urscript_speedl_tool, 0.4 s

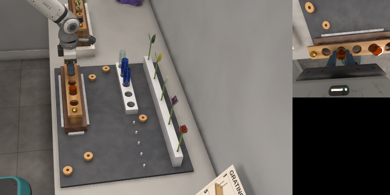R -212 1020 1163, 0 100 0, 19 0 -98, 29. Base. Camera 1154, 7 70 71, 100 -9 0

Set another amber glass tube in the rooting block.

speedl(in_tool([-0.002, 0.001, 0.019, 0.00, 0.00, 0.00]), a=5)
rq_move(200)
set_base([0.000, 0.000, 0.000])
